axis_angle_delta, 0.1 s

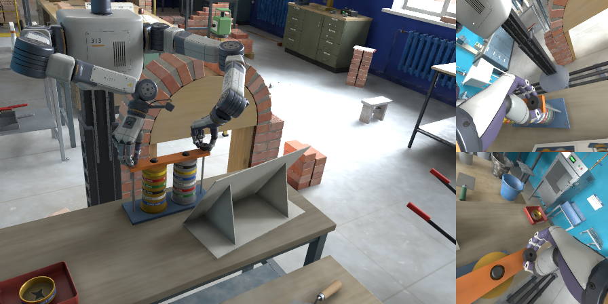R 540 -60 219, 1 1 -100, 63 -78 0, 26, tips 15 25 125, 24 66 125, 6 66 125, -10 43 56, -22 42 51. L 540 201 218, 1 -2 -100, 93 36 0, 26, tips 16 -26 124, 23 -67 125, 6 -66 125, -10 -43 56, -22 -42 51. Base. Camera 1555 -395 856, -72 50 -49, 52 85 10

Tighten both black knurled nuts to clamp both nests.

right position: -0.1 0.1 0.0; rotation: -0.02 0.03 -1.00 20.3; gripper: 1.2; thumb: 0.2 0.4 -0.1; index: 0.0 -0.1 0.0; middle: 0.0 -0.1 -0.1; ring: 0.0 -0.1 0.0; little: 0.1 -0.1 0.0
left position: 0.1 0.0 0.0; rotation: 0.06 0.02 -1.00 20.0; gripper: 1.1; thumb: -0.1 -0.3 -0.1; index: 0.0 0.2 -0.1; middle: 0.0 0.0 -0.1; ring: 0.0 0.1 0.0; little: 0.1 0.1 0.0
base: 0.0 0.0 0.0
